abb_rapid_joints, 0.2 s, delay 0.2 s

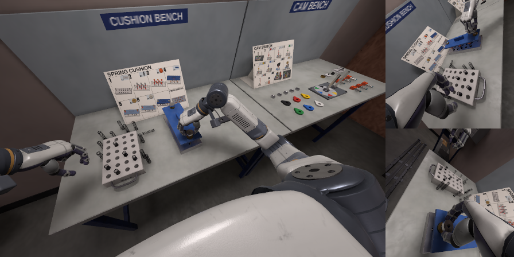R joints 29 40 -22 121 68 -89 -23, 465 -173 127, 6 -5 -100, 38 92 -2, 25, tips 15 26 125, 23 65 125, 6 66 125, -10 43 56, -22 42 51. L joints 56 76 -51 130 84 -63 7, 434 232 193, -1 0 -100, -70 71 0, 25, tips 15 -27 124, 24 -67 125, 6 -67 126, -10 -40 66, -21 -39 59. Torso joints 719. Base. Camera 121 -32 587, 59 -27 -76, -41 -91 0
T_ROB_R: MoveAbsJ [29.2,40.4,-21.6,120.5,68.4,-88.8,-23.1], vmax, fine, tool0;
T_ROB_R: g_MoveTo 24.8;
T_ROB_R: Set_thumb [14.9,25.8,124.5];
T_ROB_R: Set_index [23.4,65.4,124.7];
T_ROB_R: Set_middle [6.4,65.8,125.0];
T_ROB_R: Set_ring [-9.8,43.4,55.5];
T_ROB_R: Set_little [-22.1,41.8,50.8];
T_ROB_L: MoveAbsJ [56.5,75.7,-51.1,129.9,84.1,-63.2,6.6], vmax, fine, tool0;
T_ROB_L: g_MoveTo 25.2;
T_ROB_L: Set_thumb [14.9,-26.9,124.4];
T_ROB_L: Set_index [23.6,-67.2,125.1];
T_ROB_L: Set_middle [6.0,-67.0,125.6];
T_ROB_L: Set_ring [-10.2,-40.1,65.7];
T_ROB_L: Set_little [-21.1,-39.4,59.2];
Set_torso [718.9];
Set_base [0.0,0.0,0.0];

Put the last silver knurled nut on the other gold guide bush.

T_ROB_R: MoveAbsJ [28.1,40.5,-21.9,120.1,67.7,-87.6,-23.9], vmax, fine, tool0;
T_ROB_R: g_MoveTo 10.2;
T_ROB_R: Set_thumb [15.9,39.6,120.9];
T_ROB_R: Set_index [23.4,61.4,123.7];
T_ROB_R: Set_middle [6.1,57.4,121.6];
T_ROB_R: Set_ring [-9.9,42.8,55.8];
T_ROB_R: Set_little [-21.6,41.5,51.1];
T_ROB_L: g_MoveTo 25.6;
T_ROB_L: Set_thumb [15.0,-27.0,124.4];
T_ROB_L: Set_index [23.5,-67.1,125.1];
T_ROB_L: Set_ring [-10.3,-40.0,65.7];
T_ROB_L: Set_little [-21.5,-39.4,58.5];
Set_base [-0.1,-0.2,0.0];
